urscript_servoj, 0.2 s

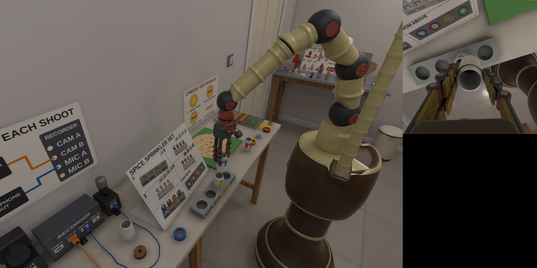R joints -45 15 25 94 -1 46 61, 436 395 1057, 1 -1 -100, -28 -96 1, 46. Torso joints 304. Base. Camera 79 1107 1695, 47 -70 -55, -83 -56 1
servoj([-0.7769, 0.2629, 0.4421, 1.6345, -0.0161, 0.7975, 1.0673])
rq_move(166)
set_torso([0.304])
set_base([0.000, 0.000, 0.0000])

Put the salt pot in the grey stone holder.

servoj([-0.8509, 0.3619, 0.4058, 1.5128, -0.0070, 0.8487, 0.7438])
rq_move(184)
set_base([0.000, 0.000, 0.0001])
